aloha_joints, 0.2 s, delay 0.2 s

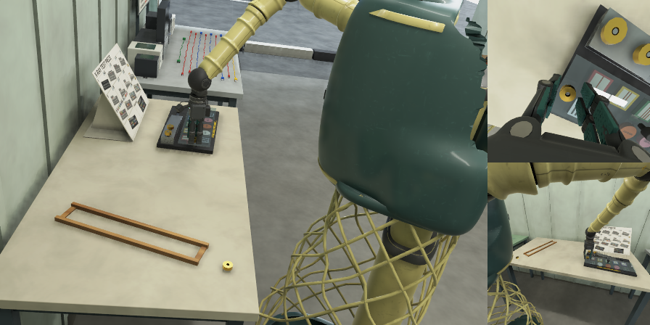R joints 104 30 38 101 -85 -44 -153, 710 -176 60, 0 0 -100, 60 -80 0, 39. Torso joints 844. Base. Camera -65 1193 835, 33 -81 -48, -89 -44 13
[1.811, 0.518, 0.665, 1.766, -1.478, -0.770, -2.676, 0.35, 0.844, 0.000, 0.000, 0.000]

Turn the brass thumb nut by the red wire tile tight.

[1.815, 0.516, 0.663, 1.769, -1.474, -0.769, -2.637, 0.13, 0.844, 0.000, 0.000, 0.000]
